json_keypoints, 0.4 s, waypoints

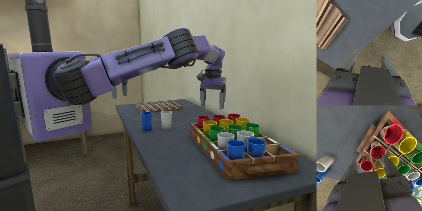R 642 -239 145, 0 0 -100, 26 -97 0, 75. L 512 333 129, 0 0 -100, -96 -26 0, 74. Base. Camera -138 -830 384, 61 75 -24, 77 -63 -3
{"right": {"points": [642.0, -239.4, 265.1, 630.1, -193.2, 145.2, 654.7, -284.6, 145.0]}, "left": {"points": [511.4, 333.3, 248.8, 466.2, 320.6, 128.7, 557.1, 345.6, 128.9]}, "base": [0.0, 0.0, 0.000]}

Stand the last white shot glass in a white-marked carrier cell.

{"right": {"points": [578.1, -70.1, 247.0, 565.9, -23.9, 127.2, 590.5, -115.2, 126.8]}, "left": {"points": [511.7, 333.5, 248.7, 466.5, 320.8, 128.7, 557.4, 345.8, 128.8]}}
